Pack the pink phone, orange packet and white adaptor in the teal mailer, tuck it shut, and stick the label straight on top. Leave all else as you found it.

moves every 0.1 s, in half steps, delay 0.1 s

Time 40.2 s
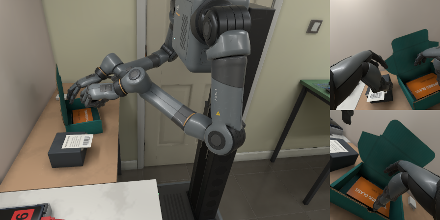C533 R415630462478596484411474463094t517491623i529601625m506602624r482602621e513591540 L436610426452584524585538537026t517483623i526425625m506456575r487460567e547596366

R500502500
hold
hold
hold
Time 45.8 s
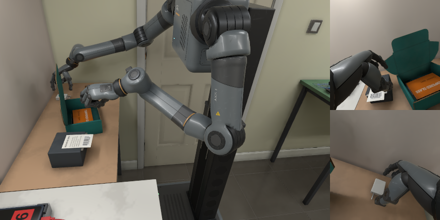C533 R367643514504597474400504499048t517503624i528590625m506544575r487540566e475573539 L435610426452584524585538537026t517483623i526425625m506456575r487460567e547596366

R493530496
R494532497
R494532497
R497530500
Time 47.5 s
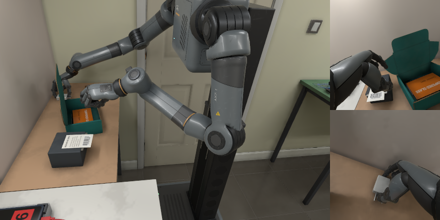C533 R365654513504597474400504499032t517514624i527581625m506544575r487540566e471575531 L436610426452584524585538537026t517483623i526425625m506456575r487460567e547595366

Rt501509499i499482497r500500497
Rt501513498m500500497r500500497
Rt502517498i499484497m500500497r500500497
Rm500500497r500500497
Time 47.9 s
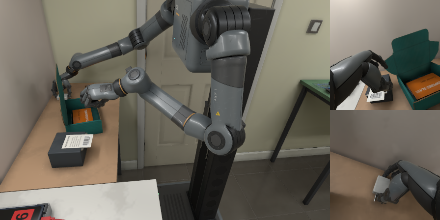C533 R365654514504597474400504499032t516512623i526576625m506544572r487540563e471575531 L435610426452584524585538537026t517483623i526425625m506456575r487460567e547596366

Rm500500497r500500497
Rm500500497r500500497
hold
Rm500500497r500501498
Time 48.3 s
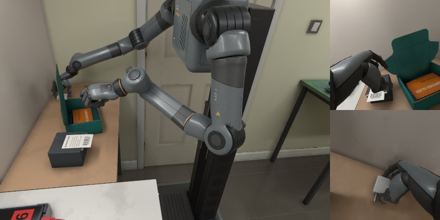C533 R365654513504597474400504499032t516512623i526576625m506544568r487540559e471575531 L435610426452584524585538537026t517483623i526425625m506456575r487460567e547596366

hold
R503496500m500500497r500501498
R503490500
R510480498
R521466493500498500500t503517498m500501499r500501499
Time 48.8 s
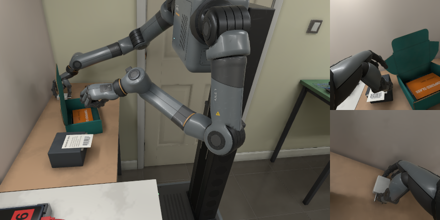C533 R365653514504597474400504499032t516512623i526576625m506544564r487541557e471575532 L435610426452584524585538537026t517483623i526425625m506456575r487460567e547596366

R539454485500492500500
R561450475500488500500
R577450467499484499500
R587452459499482499500
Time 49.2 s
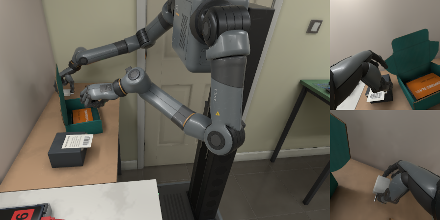C533 R373645510505597475400504495032t516512623i526576625m506545563r486542556e481575542 L435610426452584524585538537026t517483623i526425625m506456575r487460567e547595366

R591454455499482499500e559484555
R589456452499480499500
R581462443499478499500
R574470430499478499500
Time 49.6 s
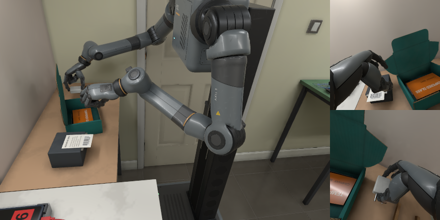C533 R392635501508597476402504482032t516512623i526576625m506545563r486542556e494573553 L436610426452584524585538537026t517483623i526425625m506456575r487460567e547595366

R563480416500478497500
R550492406500478497500
R536502401500478500500
R527510404500478500500
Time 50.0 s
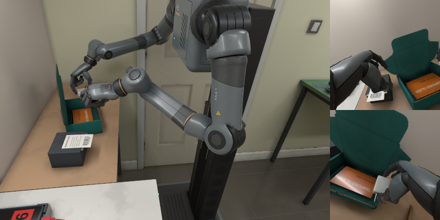C533 R406630484513597477406504466032t516512623i526576625m506545563r486542556e497574554 L436610426452584524585538537026t517483623i526425625m506456575r487460567e547595366

R522512415499482499500
R515510436499486499500t504517498
R509506462500492500500
hold
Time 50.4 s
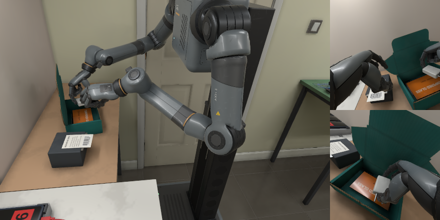C533 R410632466516597479411505454032t516512623i526576625m506545563r486542556e492578547 L435610425452584524585538537026t517483623i526425625m506456575r487460567e548595366

R501500499
hold
hold
R499518499
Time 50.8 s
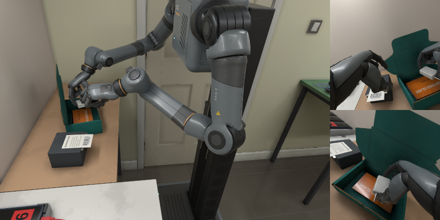C533 R411633464516597479412504453032t517512624i526576625m506545563r486542556e492579546 L436610426452584524585538537026t517483623i526425625m506456575r487460567e547595366

R497536497
R497548497
R497552497
R497548497
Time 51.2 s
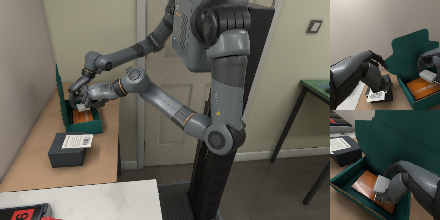C533 R410639464516597479412505453032t517512624i526576625m506545563r486542556e492581544 L436610426452584524585538537026t517483623i526425625m506456575r487460567e547595366

R499540499
R500528500
R500518500
R500508500
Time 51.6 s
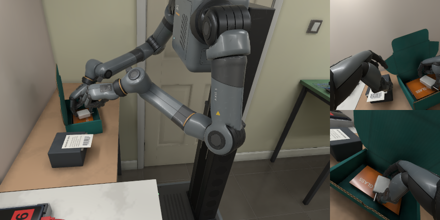C533 R410648464516597479412505453032t517512624i526576625m506545563r486542556e492583541 L435610426452584524585538537026t517483623i526425625m506456575r487460567e547595366

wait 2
Rt501508499i499492499
Rt500501500i500499500
Rt500499500i500501500
Rt500499500i500502500
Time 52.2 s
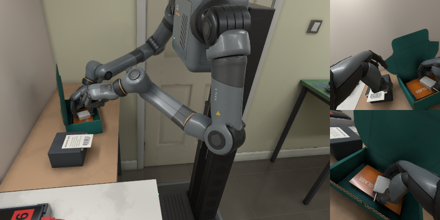C533 R410649464516597479412504453034t517511623i526578625m506545563r486542556e492583541 L436610426452584524585538537026t517483623i526425625m506456575r487460567e547595366

Rt500498500i500502500
Rt500497500i500502500
Rt501493500i501509500m500499504r500499504
Rt501495500i501508500m500498507r500498506
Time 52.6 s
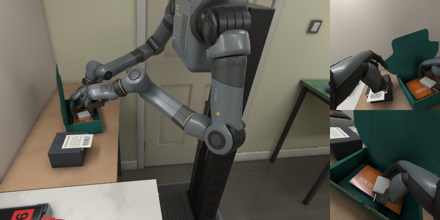C533 R410649464516597479412504453038t517508624i527580625m506545563r486542556e492583541 L436610426452584524585538537026t517483623i526425625m506456575r487460567e547595366

Rt500497500m500498507r500498508
Rm500500506
Rm500501505r500500504
hold
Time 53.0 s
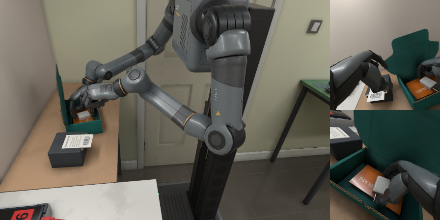C533 R410649464516597479412504453045t517504623i527587625m506543572r487540565e492583541 L436610426452584524585538537026t517483623i526425625m506456575r487460567e547595366

Rm500500502
Rr500500501
R500494500
R501484501
R503470506
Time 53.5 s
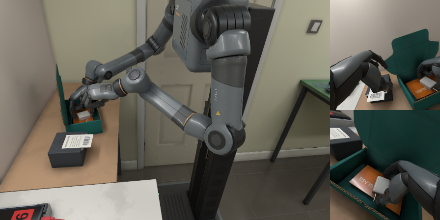C533 R410648464516597479412504453045t517504624i527587625m506544575r487540567e492583541 L436610426452584524585538537026t517483623i526425625m506456575r487460567e547595366

R504452510
R504438521
R505434535
R503442542
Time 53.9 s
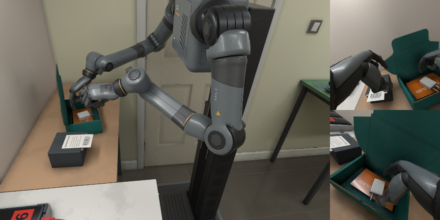C533 R411637467516597479412504453045t517504624i527588625m506544575r487540567e493580545 L436610425452584524585538537026t517483623i526425625m506456575r487460567e547595366

R500458540
R500476528
hold
hold
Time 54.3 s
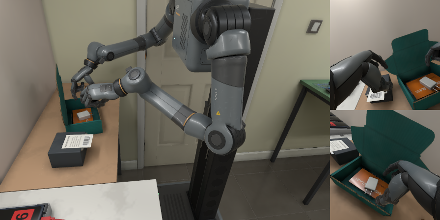C533 R411630475516597479412504453045t517504624i527588625m506544575r487540567e495574552 L436610426452584524585538537026t517483623i526425625m506456575r487460567e547595366

hold
hold
R497500511494504497500t500502500i500496500 L483482511499500501500t500498500i500503500
R495502523491510494500t500508500i499491500 L465462524499500504500t500496500i500505500
